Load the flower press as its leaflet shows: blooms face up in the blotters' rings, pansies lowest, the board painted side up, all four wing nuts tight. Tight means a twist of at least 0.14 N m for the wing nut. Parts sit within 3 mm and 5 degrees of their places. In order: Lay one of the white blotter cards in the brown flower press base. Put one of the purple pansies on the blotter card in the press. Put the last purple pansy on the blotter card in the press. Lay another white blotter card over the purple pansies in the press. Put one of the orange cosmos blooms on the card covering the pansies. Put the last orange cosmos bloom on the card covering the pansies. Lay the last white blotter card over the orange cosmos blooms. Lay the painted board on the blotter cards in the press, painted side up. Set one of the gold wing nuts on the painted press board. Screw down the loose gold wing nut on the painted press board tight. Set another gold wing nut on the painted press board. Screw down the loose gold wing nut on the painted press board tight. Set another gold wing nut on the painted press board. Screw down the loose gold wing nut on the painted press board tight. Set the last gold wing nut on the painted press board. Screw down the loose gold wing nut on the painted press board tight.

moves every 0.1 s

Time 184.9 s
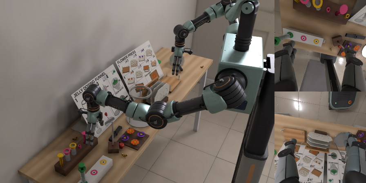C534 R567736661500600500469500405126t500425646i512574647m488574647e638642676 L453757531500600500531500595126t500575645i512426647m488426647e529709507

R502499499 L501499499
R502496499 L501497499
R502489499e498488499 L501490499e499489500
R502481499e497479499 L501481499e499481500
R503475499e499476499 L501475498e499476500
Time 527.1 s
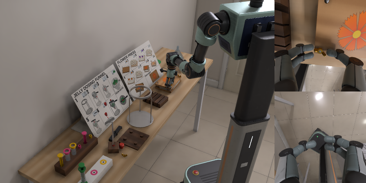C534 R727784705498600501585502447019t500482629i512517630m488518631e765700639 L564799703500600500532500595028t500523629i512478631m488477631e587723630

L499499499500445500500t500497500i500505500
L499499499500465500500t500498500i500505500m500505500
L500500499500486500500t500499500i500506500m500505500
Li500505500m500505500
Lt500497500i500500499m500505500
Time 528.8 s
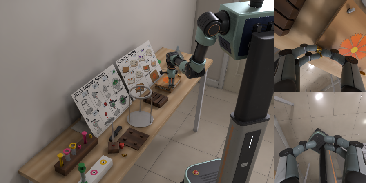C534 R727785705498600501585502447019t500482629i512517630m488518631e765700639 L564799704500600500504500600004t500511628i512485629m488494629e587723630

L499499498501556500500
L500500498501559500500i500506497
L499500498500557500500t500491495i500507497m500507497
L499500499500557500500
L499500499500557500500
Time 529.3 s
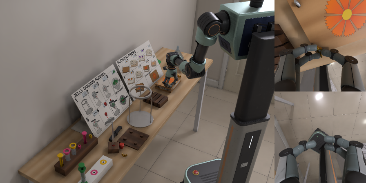C534 R727784705498600501585502447019t500482629i512517630m488518631e765700639 L564799703500600500588500548003t500511629i512486630m488494630e588723629

L499500499500558500500
L499500499500558500500
L499500499500558500500
L499500499501558500500
L499500499501557500500
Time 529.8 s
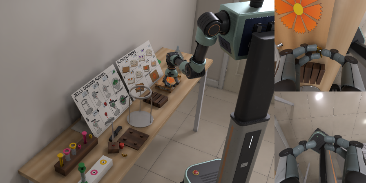C534 R727785705498600501585502447019t500482629i512517630m488518631e765700639 L564799703500600499590500457003t500511629i512486630m488494630e588723629

L500500499500558500500
L500500499500558500500
L500500499500557499500
L500500499500557499500
L500500499500557500500
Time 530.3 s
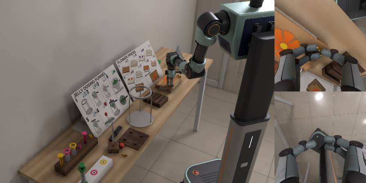C534 R727784705498600501585502447019t500482629i512517630m488518631e765700639 L563799703500600500498500400003t500511629i512486630m488494630e587723629

L500500499500558500500
L500500499500558500500
L500500499500558500500
L500500499500558500500
L501500499500558500500
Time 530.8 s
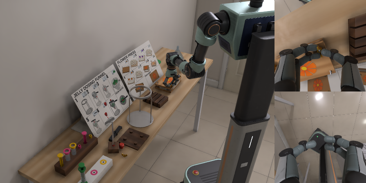C534 R727784705498600501585502447019t500482629i512517630m488518631e765700639 L563799703499600500418500443003t500511629i512486630m488494630e587723629

L501500499500558500500
L501500499500557499500
L500500499500559499500
L500500499500558500500
L500500498500557500500
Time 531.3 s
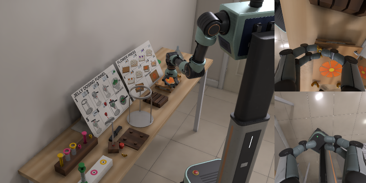C534 R727784705498600501585502447019t500482629i512517630m488518631e765700639 L563799704500600500415500553003t500511629i512486630m488494630e587723629

L500500498500553500500t500493496i500505497m500505497
L500500498500535500500t500498499i500502499m500502499
Lt500501500i500499500m500499500
Lt500502500i500498500m500498500
Lt500503500i500496500m500496500
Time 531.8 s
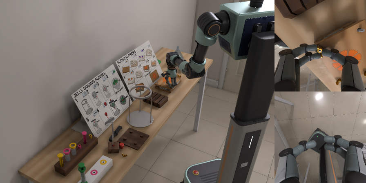C534 R727785705498600501585502447019t500482629i512517630m488518631e765700639 L564799704500600500452500588005t500512629i512485630m488494630e587723629

Lt500503500i500496500m500495501
L499500499500500500500t500503500i500499500
Li500502500m500498500
Li500503500
Lm500496500
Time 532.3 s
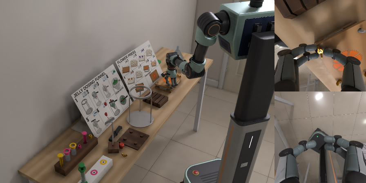C534 R727784705498600501585502447019t500482629i512517630m488518631e765700639 L564799703500600500452500588012t500516629i512484630m488490630e587723629

hold
Lm500496500
Lm500498500
L500499499500496500500t500504500i500497500m500495500
L499499499500478500500t500511501i500489500m500488500
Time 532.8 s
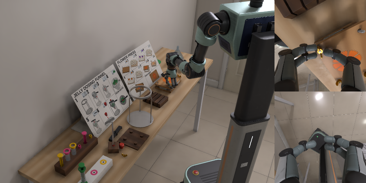C534 R727784705498600501585502447019t500482629i512517630m488518631e765700639 L564799703500600500450500587015t500517629i512484630m488485630e587723629

L499499499500459500500
L499499499500448500500
L500500498500446500500m500497500
L500500498500445500500
L500499498500446500500t500500499
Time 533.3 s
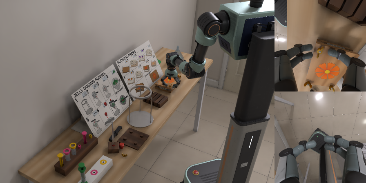C534 R727784705498600501585502447019t500482629i512517630m488518631e765700639 L563799703500600500402500518036t500527630i512474631m488474630e587723629

L499499499500445500500
L499499499500447500500
L500499499500447500500
L500499499500446500500
L500500499500446500500
